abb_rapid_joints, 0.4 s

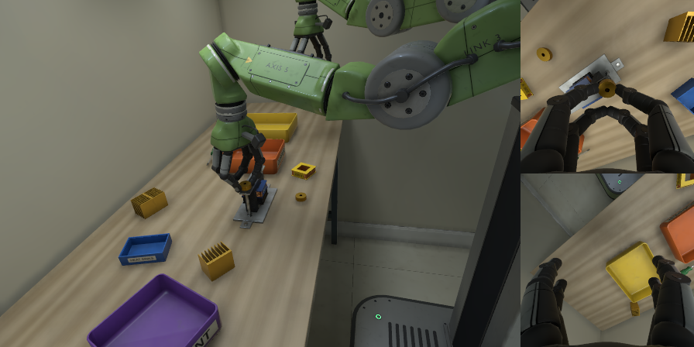R joints 36 -19 87 49 108 162 15, 408 -431 229, 0 0 -100, 55 84 0, 126, tips 18 -74 147, 18 74 147, -18 74 147, -18 -74 147. L joints -15 -22 69 55 43 -121 -66, 474 84 94, 6 -4 -100, 55 83 0, 18, tips 18 17 146, 18 -17 147, -18 -5 143, -18 6 142. Torso joints 775. Base. Camera 212 621 435, 32 -81 -49, -95 -31 -11
T_ROB_R: MoveAbsJ [35.5,-19.3,87.2,49.5,107.6,162.0,15.2], vmax, fine, tool0;
T_ROB_R: g_MoveTo 126.1;
T_ROB_R: Set_thumb [18.4,-73.8,146.7];
T_ROB_R: Set_index [18.4,73.7,146.7];
T_ROB_R: Set_middle [-18.4,73.7,146.7];
T_ROB_R: Set_ring [-18.4,-73.7,146.7];
T_ROB_L: MoveAbsJ [-15.4,-21.9,69.3,54.5,42.9,-121.4,-66.4], vmax, fine, tool0;
T_ROB_L: g_MoveTo 18.1;
T_ROB_L: Set_thumb [17.6,16.6,146.4];
T_ROB_L: Set_index [18.4,-17.5,146.6];
T_ROB_L: Set_middle [-18.4,-5.1,142.6];
T_ROB_L: Set_ring [-18.4,5.9,142.4];
Set_torso [774.9];
Set_base [0.0,0.0,0.0];

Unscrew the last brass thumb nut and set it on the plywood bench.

T_ROB_R: MoveAbsJ [35.5,-19.2,87.2,49.4,107.6,162.0,15.2], vmax, fine, tool0;
T_ROB_R: Set_middle [-18.4,73.6,146.7];
T_ROB_L: MoveAbsJ [-15.2,-24.2,76.1,47.2,37.6,-118.2,-15.8], vmax, fine, tool0;
T_ROB_L: g_MoveTo 3.2;
T_ROB_L: Set_thumb [18.0,0.3,139.8];
T_ROB_L: Set_index [18.4,8.5,135.4];
T_ROB_L: Set_middle [-18.4,7.7,136.2];
T_ROB_L: Set_ring [-18.4,-7.1,136.1];
Set_base [-0.1,0.1,0.0];
